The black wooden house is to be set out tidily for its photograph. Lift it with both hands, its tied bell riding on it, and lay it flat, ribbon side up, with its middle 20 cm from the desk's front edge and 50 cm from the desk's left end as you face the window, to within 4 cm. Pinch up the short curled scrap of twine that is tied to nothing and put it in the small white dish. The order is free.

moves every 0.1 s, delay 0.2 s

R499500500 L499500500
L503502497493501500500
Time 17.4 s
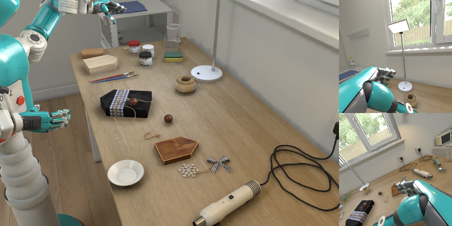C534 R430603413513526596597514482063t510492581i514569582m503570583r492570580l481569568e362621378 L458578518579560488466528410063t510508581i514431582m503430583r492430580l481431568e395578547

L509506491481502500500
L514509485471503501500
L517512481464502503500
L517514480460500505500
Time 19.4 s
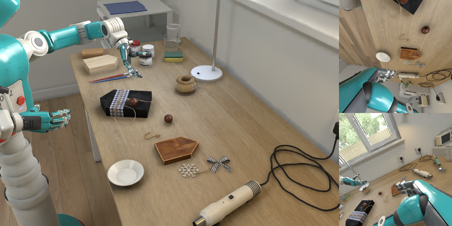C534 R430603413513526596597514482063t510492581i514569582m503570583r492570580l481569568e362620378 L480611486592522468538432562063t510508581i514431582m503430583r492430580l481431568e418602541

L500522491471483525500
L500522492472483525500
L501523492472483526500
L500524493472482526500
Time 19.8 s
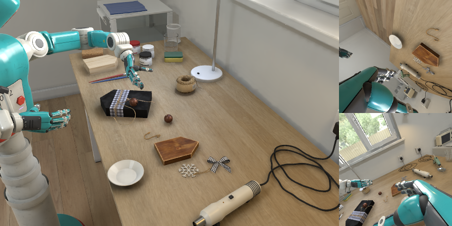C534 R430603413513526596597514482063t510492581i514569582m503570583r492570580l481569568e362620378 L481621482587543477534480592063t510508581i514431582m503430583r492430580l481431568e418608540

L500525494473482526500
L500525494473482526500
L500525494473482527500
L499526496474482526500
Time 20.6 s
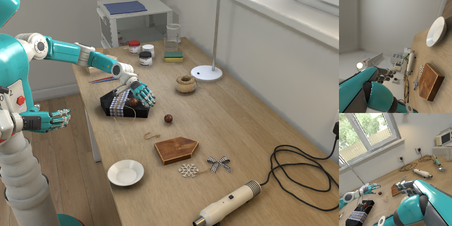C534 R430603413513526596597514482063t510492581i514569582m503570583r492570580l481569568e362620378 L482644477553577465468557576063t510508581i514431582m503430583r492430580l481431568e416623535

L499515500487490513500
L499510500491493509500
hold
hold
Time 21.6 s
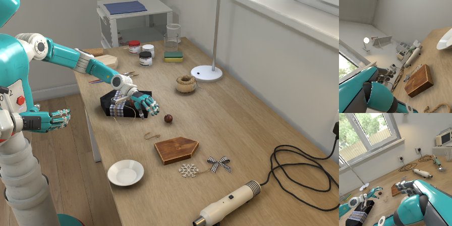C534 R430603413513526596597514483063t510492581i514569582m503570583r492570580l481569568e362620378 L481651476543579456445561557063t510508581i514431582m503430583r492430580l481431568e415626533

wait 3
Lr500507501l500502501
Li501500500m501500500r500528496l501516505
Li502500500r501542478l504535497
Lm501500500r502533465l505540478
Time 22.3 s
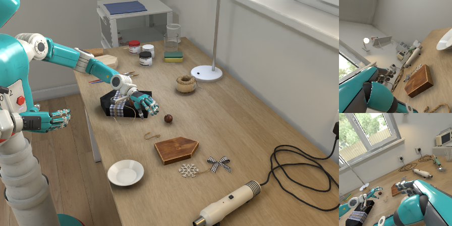C534 R430603413513526596597514482063t510492581i514569582m503570583r492570580l481569568e362620378 L481651476543579456445561557063t510508581i514431582m503430583r492435581l482433569e414626533

Lr501514470l503525470
Ll501507477
Ll500499489
Lt500499500i500501500m500501500r500500498
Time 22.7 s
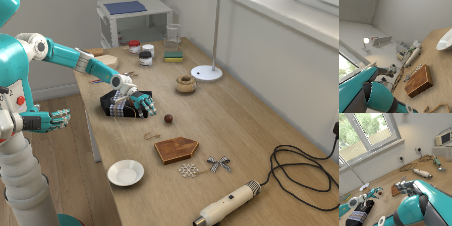C534 R430603413513526596597514482063t510492581i514569582m503570583r492570580l481569568e362620378 L481651476543579456445561557063t510508581i516431582m504430583r493474547l486475546e414626533

L499500500502501502500t500495501i500505501m500505500
L499502500506502505500
L499504500509502508500t500491502i500505501l500500499
L499506499512503510500t501474500i499513501m500511500r500500498l500500498
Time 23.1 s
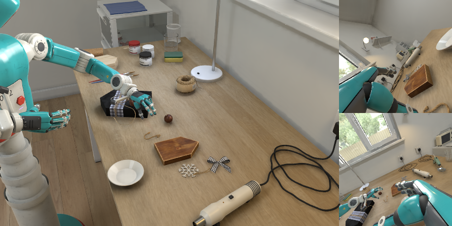C534 R430603413513526596597514482063t510492581i514569582m503570583r492570580l481569568e362620378 L481651476541581457444559559061t510505582i516434583m504433583r493473544l486474540e416625533

L499508499513503511500t500489501i499505501m500506500r500500499l500500499
L499509499514503511500t501478497i499510500m500512499r500500498l501500499
L499509499514503511500t499515499i501492499m500494500r500500501l501500501
L499510499514504511500
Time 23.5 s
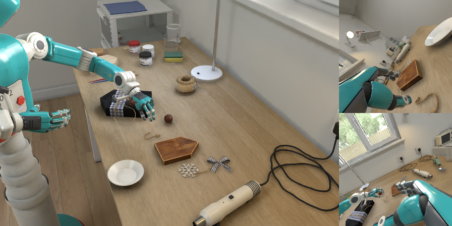C534 R430603413513526596597514482063t510492581i514569582m503570583r492570580l481569568e362620378 L481655476526592471440539570035t510487583i515443584m504442583r493473542l486474538e420624530

L500510499513504511500l500500501
L499510498512503510500
L499511499510502508500
L499511499508502507500
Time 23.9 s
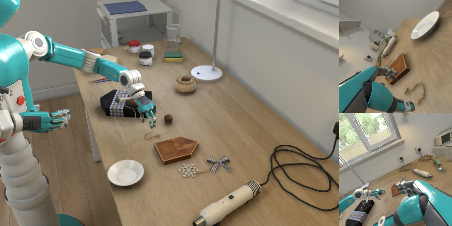C534 R430603413513526596597514482063t510492581i514569582m503570583r492570580l481569568e362620378 L481660476509599490439514578055t509501583i516436583m504436583r493473543l486474539e425624525

L499512500505502505500
L499515500
L499513500
L498506500
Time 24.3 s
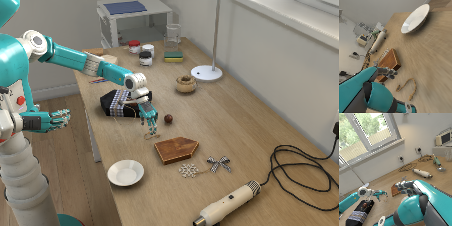C534 R430603413513526596597514482063t510492581i514569582m503570583r492570580l481569568e362620378 L481665476500600499441500581056t509502583i516435583m504436583r493473543l486474539e427625520

hold
hold
hold
L499500500
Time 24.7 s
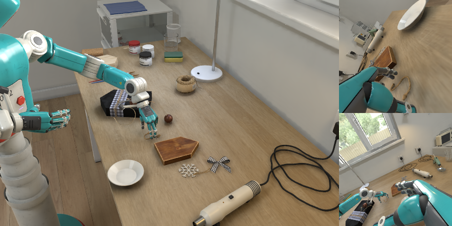C534 R430603413513526596597514482063t510492581i514569582m503570583r492570580l481569568e362620378 L481668476500600499441500581056t509502583i516435583m504436583r493473543l486474539e427626520

L499502500
L499504500
L499505501
L499505501
L498504500
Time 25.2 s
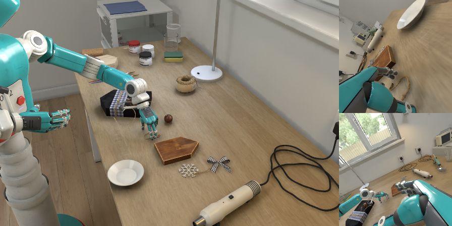C534 R430603413513526596597514483063t510492581i514569582m503570583r492570580l481569568e362620378 L481670476500600499441501581056t509502583i516435583m504436583r493473543l486474539e427626519

L498504500
L499499500t501491501i499504501m501505501
Lt501480500i499509501m501510500r500500498l500500498
Lt502471498i499514501m500514499
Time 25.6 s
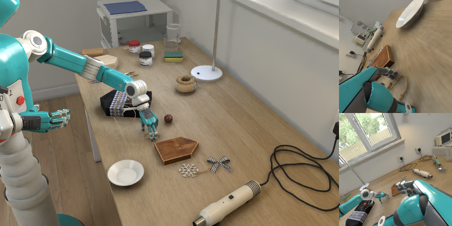C534 R429603413513526596597514483063t510492581i514569582m503570583r492570580l481569568e362620378 L481670476500600499441501581055t509501583i516436583m503436583r493473543l486474539e427627519

Lt502475496i499512499l501500498
Lr500500498
Lt502479489i499520494m500519495l501500498
Lt500493497i500514497m500514498r500500498
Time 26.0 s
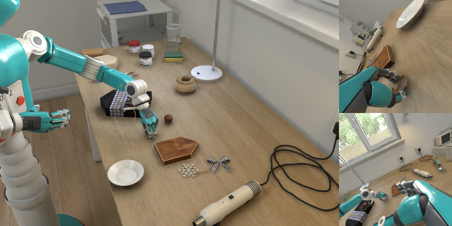C534 R430603413513526596597514483063t510492581i514569582m503570583r492570580l481569568e362620378 L481670476500600499441501581014t511474580i515449583m504450582r493474541l486474537e427627519

Lt499509503i501504500m500504501
Lt498515505i501496501r500500498
Lt498512504i501497501r500499500l500499500
Lt499513502i500492501m500492501r500500504l500499503
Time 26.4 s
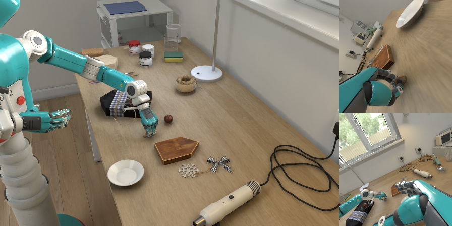C534 R430603413513526596597514482063t510492581i514569582m503570583r492570580l481569568e362620378 L481671476500600499441501581006t511475580i515458582m504459582r494474539l486474536e427627519

L498500500t500513501i500489501m501487501l500500504
L498501500501500500500t500496500i500504500m500504500
Lt500494500i500506500m500505500
hold
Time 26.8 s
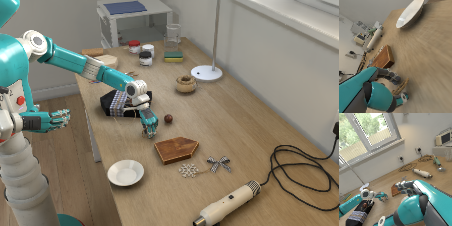C534 R429603413513526596597514482063t510492581i514569582m503570583r492570580l481569568e362620378 L481670476500600500441500581024t510485582i515451583m504451583r494474543l486474539e427627519

Lt500495500i500507500m500505500
Lt500496500i500507499m500505500
Lt500496500i500508499m500505500
L498502502t500496500i499509499m500505500
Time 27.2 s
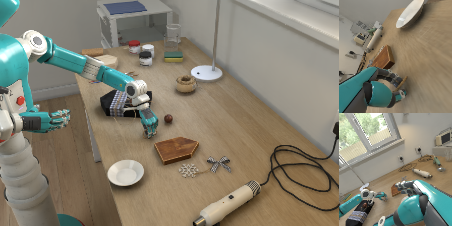C534 R430603413513526596597514483063t510492581i514569582m503570583r492570580l481569568e362620378 L481670476500600500441500581008t510476582i516456584m504460583r494474543l486474539e427627519

Lt500496501m500505500
Lt500495500i499508499m500506500
Lt500493499i500509498m500506499
Lt500493498i500507498m500507499
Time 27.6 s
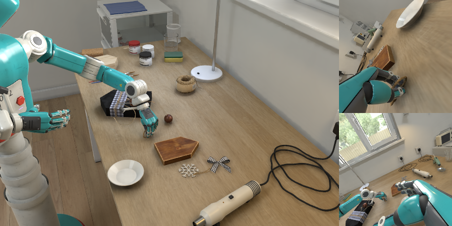C534 R429603413513526596597514483063t510492581i514569582m503570583r492570580l481569568e362620378 L481670476500600500441500581000t510473583i516463584m504464584r494474543l486474539e427627519

Li499506498m500508499
Lt501489497i498502499m499505497
Lt501486496i498502499m499505497r500500499l500500498
Li499502499r500500498
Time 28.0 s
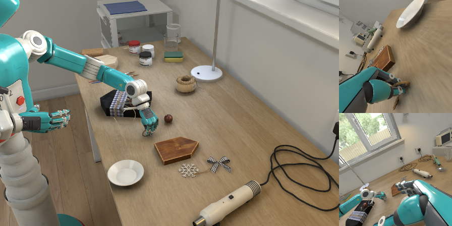C534 R430603413513526596597514483063t510492581i514569582m503570583r492570580l481569568e362620378 L481670476500600500441500581000t510474583i516469582m505466584r494474543l486474539e427627519

Lm499506497
Lm499507497r500500498l500500498
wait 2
L499501502r500499499
L499499502499500501500m500506497
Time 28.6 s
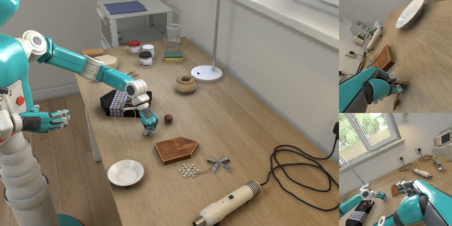C534 R429603413513526596597514483063t510492581i514569582m503570583r492570580l481569568e362620378 L481670476500600500441500581000t509472583i516469582m504465584r494474540l486474536e427627519

L499494502
L499489501
L498483500t501490497
L498479500i499502500
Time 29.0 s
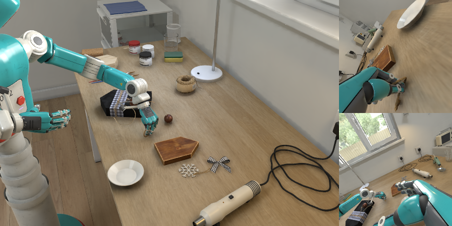C534 R430603413513526596597514483063t510492581i514569582m503570583r492570580l481569568e362620378 L481668476499600499441500581000t509472583i516469582m505465584r494473540l486474536e427626520

L499477501r500500501
L499477501l500500501
L499481500
L498487500
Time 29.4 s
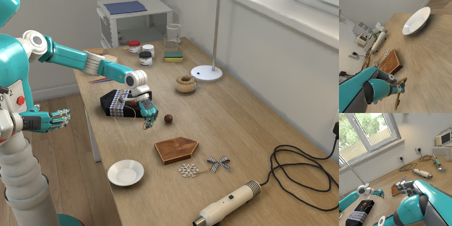C534 R430603413513526596597514482063t510492581i514569582m503570583r492570580l481569568e362620378 L481659477499600499441500581000t509472583i515469582m505465584r494473540l486474536e428622522

L498493500
hold
L499499500
hold
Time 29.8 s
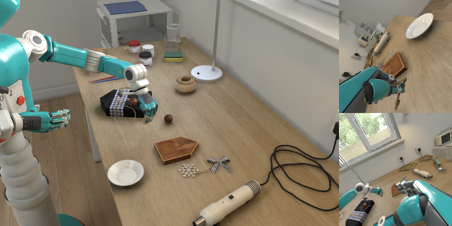C534 R430603413513526596597514483063t510492581i514569582m503570583r492570580l481569568e362620378 L481655476499600499441500581000t509472583i515469582m505465584r494473541l486474537e428621523

L498499499
L495496491496502498500
L492493481492504495500
L490492472489505494500
L488493465486506493500
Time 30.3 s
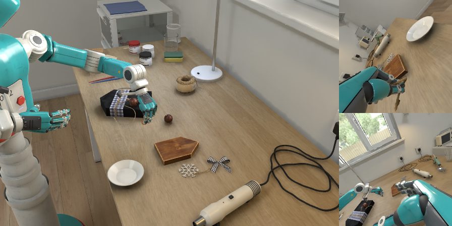C534 R430603413513526596597514483063t510492581i514569582m503570583r492570580l481569568e362620378 L480654472502600493443507582000t509472583i515469582m505465584r494473541l486474537e428622522

L486495460485506492500
L485497459485507492500
L486499458485507492500m499506497
L486502458485507492500
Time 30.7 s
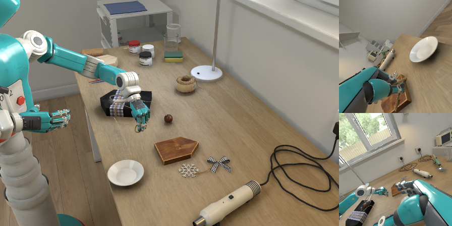C534 R430603413513526596597514483063t510492581i514569582m503570583r492570580l481569568e362620378 L475652455512595472453530583000t509472583i515469582m505465584r494473541l486474537e426628518

L486506461485507492500
L487509464486507493500
L489510470487506494500
L491512476488505494500
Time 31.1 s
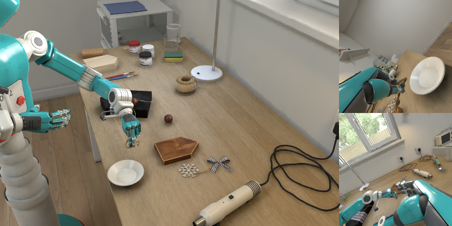C534 R430603413513526596597514483063t510492581i514569582m503570583r492570580l481569568e362620378 L470654437518585451466552578000t509472583i515469582m505465584r494473541l486474537e424635509

L493512482490504494500
L494512486492503495500
L495513490
L496512492499501499500
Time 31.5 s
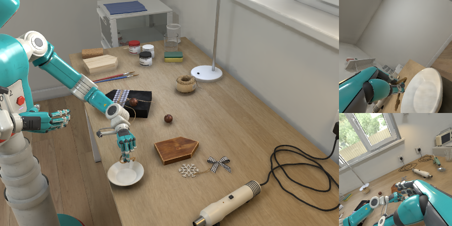C534 R430603413513526596597514482063t510492581i514569582m503570583r492570580l481569568e362620378 L467659428521575438476566571000t509472583i515469582m505465584r494473541l486474537e420640501

L497507496
hold
hold
hold
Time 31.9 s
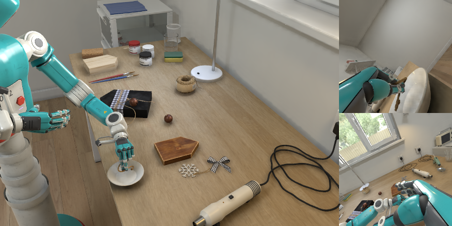C534 R430603413513526596597514483063t510492581i514569582m503570583r492570580l481569568e362620378 L466663426521575437477566571000t509472583i515469582m505465584r494473541l486474537e419641497

L499499501
hold
L499501501t501496499i500497501m499501499r500500501
L499503501t500508500i501488502m499492499l500500501
L499503501t500515500i501483501m499486499r500500501l501501502
L499502501t500517499i500486500m499487499r500501502l500500502
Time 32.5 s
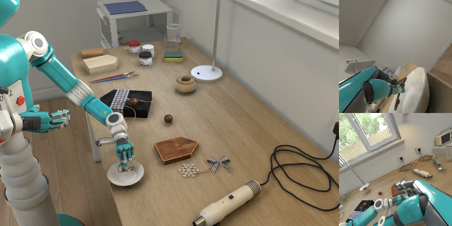C534 R430603413513526596597514483063t510492581i514569582m503570583r492570580l481569568e362620378 L466664426521575437477567571000t510472583i516466583m505462584r494473541l486474537e419641496

L499501501i500487498l500500501
Lt500501499i500499499m500502500r500500501l500500501
L499497501t500504500i500496500m500497500r500500501
L499495502t500505500i500496500m500495500
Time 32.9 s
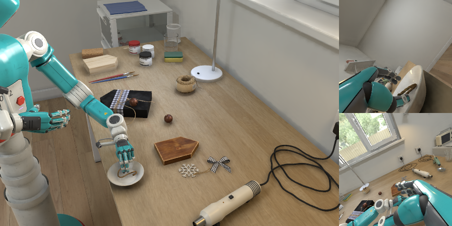C534 R430603413513526596597514483063t510492581i514569582m503570583r492570580l481569568e362620378 L467665426521575437477566571027t510487582i516450583m504451583r494474543l486474539e418641496

L499491502t500508500i500493500m500492500
L499486502t500504500i500497500m500497500
L499479504t500508500i500492500m500492500
L498473506t500505500i500495500m500495500
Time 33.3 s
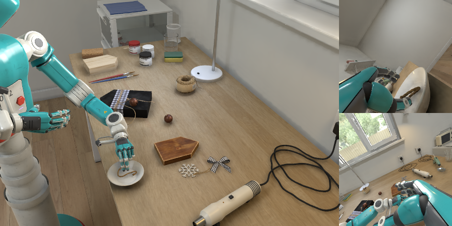C534 R430603413513526596597514483063t510492581i514569582m503570583r492570580l481569568e362620378 L467662426521575437477566571038t510493582i516445583m504445583r494474544l486475539e420641498

L496468509t500509500i500491500m500491500
L495465511
L494468512t500508499i500492499m500491500
L495475511
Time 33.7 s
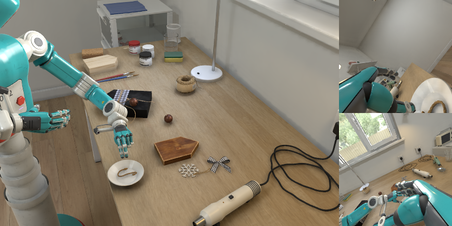C534 R430603413513526596597514483063t510492581i514569582m503570583r492570580l481569568e362620378 L466649429521575437477566571057t510502582i516435583m504436583r494474544l486475539e424636507

L496485507
hold
hold
hold
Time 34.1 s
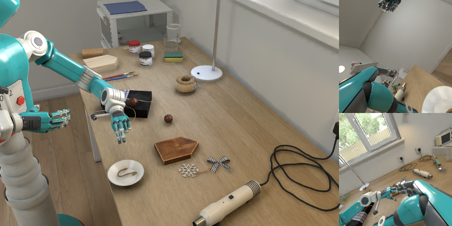C534 R430603413513526596597514483063t510492581i514569582m503570583r492570580l481569568e362620378 L465642432521575437477566571063t510507581i516432583m504430583r494474544l486475539e424634511

Rt503502501i500502499
Rt522516501i501508496m500506499r500502499
Rt537535493i502514492m500515496r499508497l498503498
Rt535552479i503521485m500524490r498516492l496505497
Rt510558469m500521489r497520487l494509493
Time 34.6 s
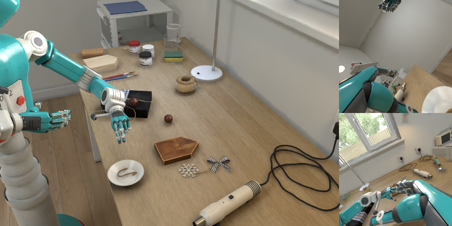C534 R430603413513526596597514483060t532507582i515577578m503577582r491573579l481569567e362620378 L465642432521575437477566571063t510507581i516432583m504430583r494474544l486475539e424634511

Rt491544474m500514491r498513491l494510491
Ri501504495m500507494r499507494l496506494
Rm500504496r500503497l498503497
Rt495503499r500503498l499501498
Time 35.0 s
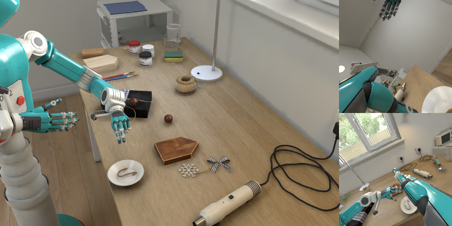C534 R430603413513526596597514483021t542565551i517593566m502599570r489592568l474579559e362620378 L465642432521575437477566571063t510507581i516432583m504430583r494474544l486475539e424634511

R499501507497498498500t497501500i500501499l500501498 L499498508499498502500
R500504517493494494500r500502498 L499495522498495507500
R502506528489491491500 L499493536497492511500e492492529
R503509535486489489500t500500499 L499492546497489513500e489488537
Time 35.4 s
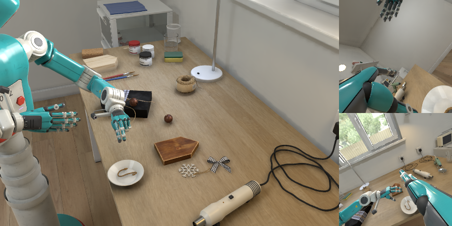C534 R430604416511530595599509486020t537568550i518595564m502601567r489595565l474579559e363621378 L465642436520575437471566569063t510507581i516432583m504430583r494474544l486475539e423633514

R504511538484487488500 L498492552496488515500e485483541
R505512540483486487500 L498491557496488516500
R505512539484487488500t499501500 L498491555496488515500
R504511534486489489500 L498492550497490513500
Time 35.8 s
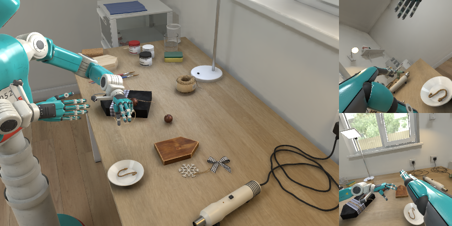C534 R431609432501550587599491504020t536568549i518595564m502601567r489596564l474580558e373624382 L464638458514575435446561559063t510507581i516432583m504430583r494474544l486475539e416625532

R504510530487490490500t500501500 L498492545498491512500
R504510528488490490500 L498492543498491511500
R505511528488490490500l500501498 L498493544497491511500
R506512529487490490500 L498492548497490512500
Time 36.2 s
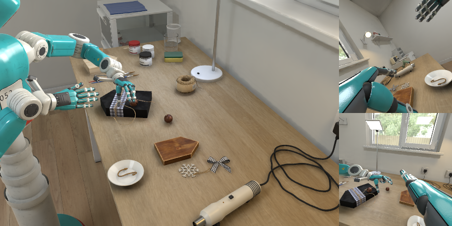C534 R434614445497566575595478523019t537569549i518595564m502601567r489596564l474580558e382625387 L464635478510574434428551547063t510507581i516432583m504430583r494474544l486475539e408613544

R507513532486489489500 L498491554497489513500
R508514534485487488500 L497490559497488515500
R509514534484486487500 L497490561496488516500
R509514533483487487500 L498491560496488516500
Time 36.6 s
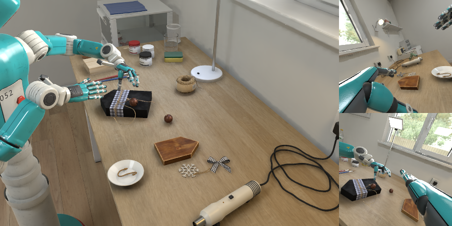C534 R437620459497580559584470544019t536569549i518595564m502601567r489596564l474580558e392625395 L463631500506573431413538533063t510507581i516432583m504430583r494474544l486475539e395615547

R510514531483487487500e523485520 L498491558497487516500
R510513528484487487500e522478517 L498491555497488515500
R509512524485488488500e520475515 L498492550497488514500
R509511521487489489500e517476516 L498493545497489514500
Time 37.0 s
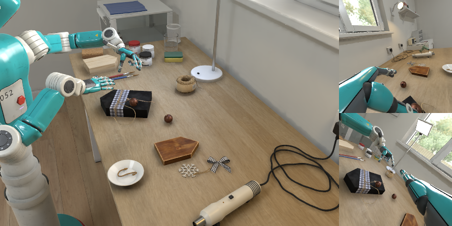C534 R442627472504593538567469568019t536569549i518595564m502601567r489596564l474580558e402619404 L462628525502569428403518514063t510507581i516432583m504430583r494474544l486475539e392613548

R508509519489491491500e514479517 L498494539498491512500
R507506517492493493500e512482517 L498495533498494508500
R506503515496496496500e509486516 L498495527499497504500
R504501512e506490513 L498496520
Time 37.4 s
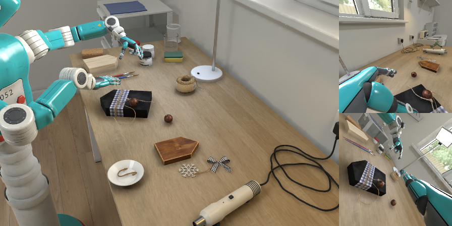C534 R446631481513596523553474581019t536569549i518595564m502601567r489596564l474580558e408609411 L462625543500566425400501501063t510507581i516432583m504430583r494474544l486475539e396608549

R501500506 L498497510
hold
hold
R498499500
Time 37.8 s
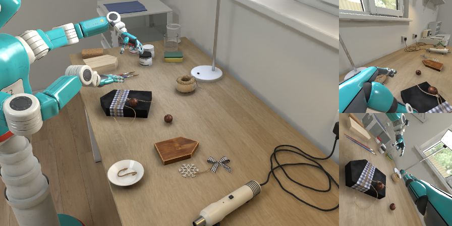C534 R448632484514597522551474582019t536569549i518595564m502601567r489596564l474580558e409607414 L462624548500566425400500500063t510507581i516432583m504430583r494474544l486475539e399606549

R498499500
hold
R497498499 L497499498
hold
R497499499
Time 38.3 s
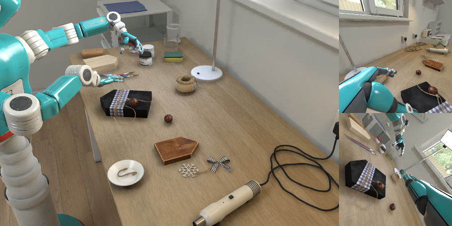C534 R448632484514597522551474582019t536569549i518595564m502601567r489596564l474580558e409607414 L462624548500566425400500500063t510507581i516432583m504430583r494474544l486475539e398606549

hold
hold
R498500500 L499500499
R498505500e502502502 L499505499e503505499
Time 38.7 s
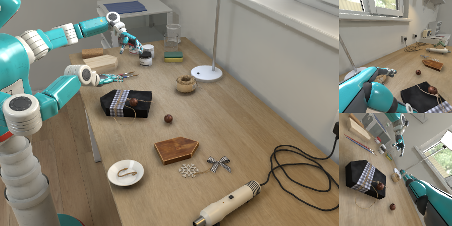C534 R447632484514597522551474582019t536569549i518595564m502601567r489596564l474580558e409607413 L462624548500566425400500500063t510507581i516432583m504430583r494474544l486475539e398606549

R499512500e503507501 L498512499e502513499
R499520499e503515500 L498519499e502520499
R498525499e503520500 L498524499e503524498
R498526499e503521500 L498525498e503524498
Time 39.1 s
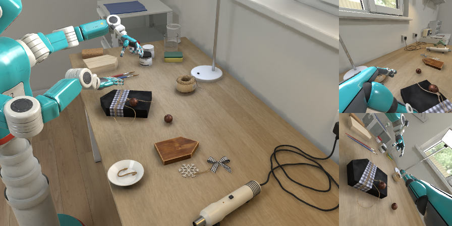C534 R448637484514596522551474582019t536569549i518595564m502601567r489596564l474580558e410610413 L462630548500566425400500500063t510507581i516432583m504430583r494474544l486475539e399612549

R498522500500500500500e503519501 L498522499e503521499
R498520500e503519501 L498521499e503520499
R498519500e503518501 L498519499e503520499
R498518499e503517500 L499517499e503519499
